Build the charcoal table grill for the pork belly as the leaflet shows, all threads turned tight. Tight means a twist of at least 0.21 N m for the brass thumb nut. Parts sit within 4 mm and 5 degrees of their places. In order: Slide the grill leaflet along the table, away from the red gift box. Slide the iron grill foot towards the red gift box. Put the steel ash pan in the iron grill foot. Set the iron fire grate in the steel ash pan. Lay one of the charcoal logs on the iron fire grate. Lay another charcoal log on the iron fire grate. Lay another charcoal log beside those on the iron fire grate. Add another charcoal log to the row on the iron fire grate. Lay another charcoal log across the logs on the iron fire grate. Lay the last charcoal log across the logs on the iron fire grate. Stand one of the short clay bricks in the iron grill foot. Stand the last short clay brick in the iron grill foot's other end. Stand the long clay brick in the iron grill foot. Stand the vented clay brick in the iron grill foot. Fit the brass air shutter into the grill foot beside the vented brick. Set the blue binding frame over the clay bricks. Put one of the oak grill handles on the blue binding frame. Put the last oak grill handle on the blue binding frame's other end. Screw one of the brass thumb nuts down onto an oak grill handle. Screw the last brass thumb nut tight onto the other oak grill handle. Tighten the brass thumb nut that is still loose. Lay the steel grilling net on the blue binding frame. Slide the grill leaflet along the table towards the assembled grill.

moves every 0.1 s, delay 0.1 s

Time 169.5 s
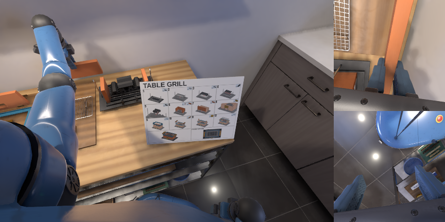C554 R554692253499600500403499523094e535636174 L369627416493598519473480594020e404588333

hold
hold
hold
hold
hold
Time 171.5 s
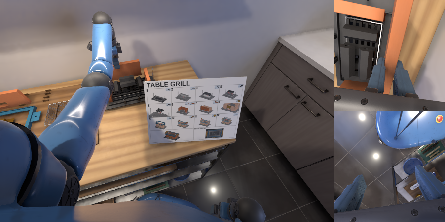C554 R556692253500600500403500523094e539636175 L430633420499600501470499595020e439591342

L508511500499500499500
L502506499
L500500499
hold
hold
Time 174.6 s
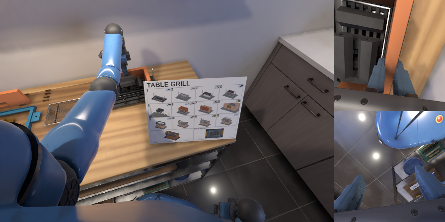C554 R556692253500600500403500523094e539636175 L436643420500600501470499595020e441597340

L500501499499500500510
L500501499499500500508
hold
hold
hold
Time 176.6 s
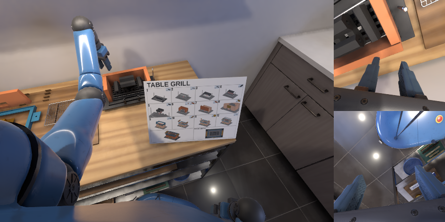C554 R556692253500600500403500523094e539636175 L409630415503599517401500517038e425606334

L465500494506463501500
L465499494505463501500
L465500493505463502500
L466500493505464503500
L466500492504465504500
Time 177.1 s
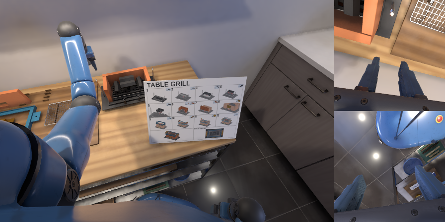C554 R556692253500600500403500523094e539636175 L390630411486596524414500448038e421611330

L466500491504465504500
L467500491504465504500
L467499491503466505500
L467499491502466505500
L469499491501466506500
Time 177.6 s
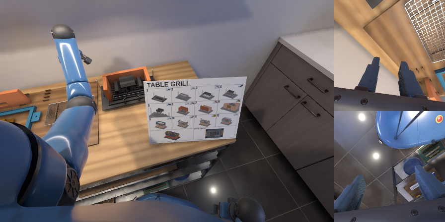C554 R556692253500600500403500523094e539636175 L371630406465593513464500407038e417607331

L470500490500468506500
L473499490500471505500
L477499491500474504500
L483499494500480503500
L489499496500487502500
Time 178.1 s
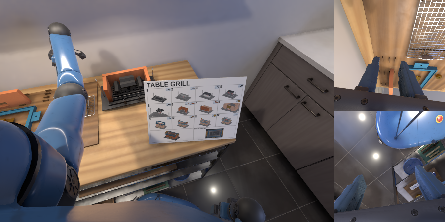C554 R556692253500600500403500523094e539636175 L356630401456589490520499402038e412593335

L495499498500494502500
hold
hold
hold
hold
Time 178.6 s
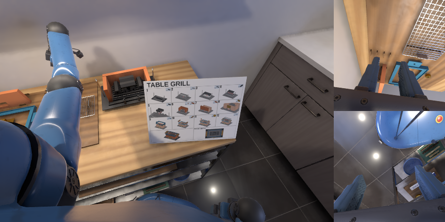C554 R556692253500600500403500523094e539636175 L354630401455588487528500404038e412590336

hold
L500500500
L500501501
hold
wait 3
B498504499
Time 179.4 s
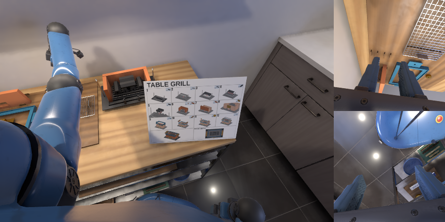C554 R556692253500600500403500523094e539636175 L354631401455588487527500404038e412590336

B495509499
B491515500
B488520501
B486524500
B484528500
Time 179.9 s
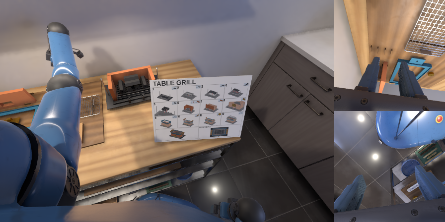C554 R556692253500600500403500523094e539636175 L354631401455588487527500404038e412590336

B482531500
B481534500
B480536499
B478539499
B476541500
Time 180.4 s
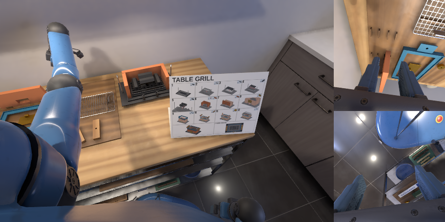C554 R556692253500600500403500523094e538636175 L354631401455588487527500404038e412590336

B476541500
L499499499 B476541500
B477541500
B477541500
B478539500
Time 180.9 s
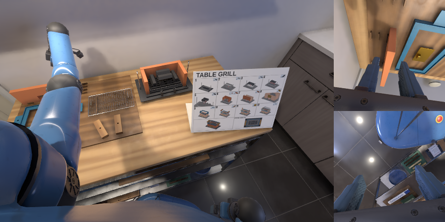C554 R556692253500600500403500523094e539636175 L354630401455588487527500404038e412590336

B479536500
B481533500
B482531499
B484528499
B487523500
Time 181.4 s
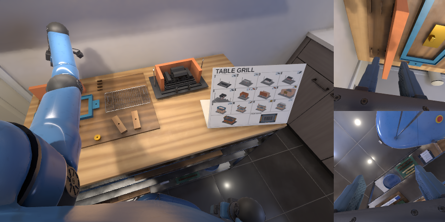C554 R556692253500600500403500523094e539636175 L354630401455588487527500404038e412590336

B490518500
B492514500
L502499501500500500500 B494510500
hold
hold
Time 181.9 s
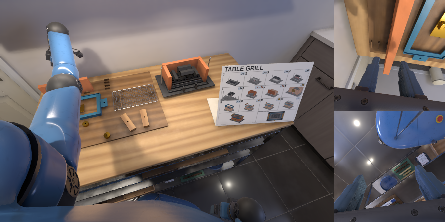C554 R557692253500600500403500523094e539636175 L354631401455588487527500404038e412589336

hold
hold
hold
L499500499
hold
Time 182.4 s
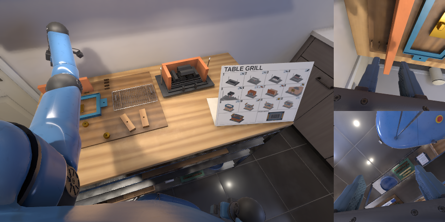C554 R556692253500600500403500523094e539636175 L354630401455588487527500404038e412590336

hold
hold
L500504498
L499509496500499500500
L498511496
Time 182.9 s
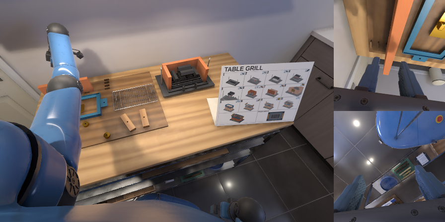C554 R556692253500600500403500523094e539636175 L354632400455588486528500404038e412591335

L498509498
L499505499
L500501499
hold
hold
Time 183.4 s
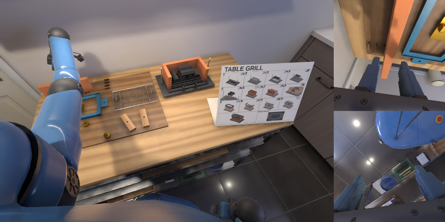C554 R556692253500600500403500523094e539636175 L353635399455588486528500404038e412593335

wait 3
L499499499
hold
hold
L500500500
hold
L501501501
L501503502
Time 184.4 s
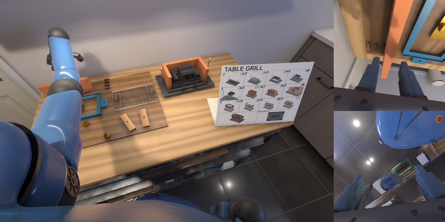C554 R556692253500600500403500523094e539636175 L353635399455588486528500404038e412593335

L502504502501499500500
L501505501
L500506500
L500505500
L500505500
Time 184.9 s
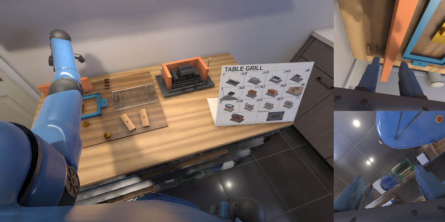C554 R556692253500600500403500523094e539636175 L354638400455588487529500404038e412593335

L500505500
L500505499
L500505499
L500505500
L500506500
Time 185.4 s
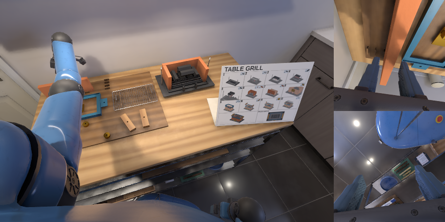C554 R556692253500600500403500523094e539636175 L354641400455588487529500404038e412594335

L500505500
L500506500
L500506500
L500504500
L500502500
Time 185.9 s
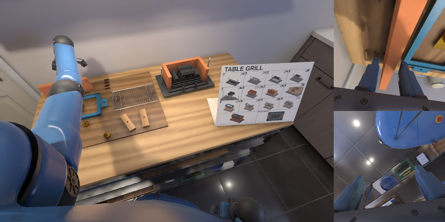C554 R556692253500600500403500523094e539636175 L354644400455588487529500404038e412594334

hold
hold
L500499500500500500472
hold
hold
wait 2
